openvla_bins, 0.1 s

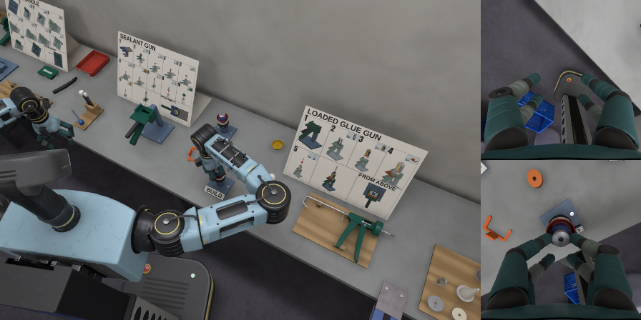R -100 44 1213, 5 51 86, 51 72 -46, 22, tips 18 -19 132, 19 19 131, -19 17 131, -19 -18 131. L -670 -74 1233, 5 52 85, 98 -19 6, 59, tips 19 37 131, 19 -38 131, -19 -37 131, -19 37 131. Base. Camera 1180, -5 -51 -86

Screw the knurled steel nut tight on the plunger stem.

128 128 128 128 128 128 12 128 132 126 128 126 127 128 125 126 128 131 126 128 128 128 128 128 128 133 128 128 128 128 128 128 128 128 128 128 128 128 128 128 128
